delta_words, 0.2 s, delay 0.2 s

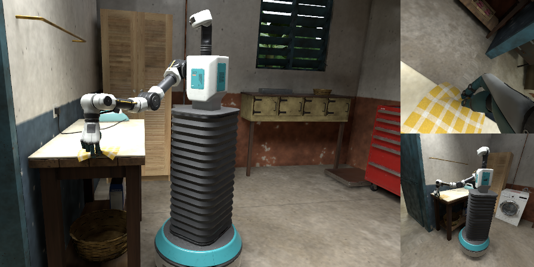R -446 360 1170, -9 91 41, 18 42 -89, 3, tips 14 42 126, 25 51 126, 6 68 125, -10 40 66, -21 39 60. Camera 1228, 1 21 98, 100 -4 0

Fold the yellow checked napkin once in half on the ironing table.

R up 3 away 3 tipnear 11 tipright 2 close 3t501515495i497490497m500491498r500500497l501500497
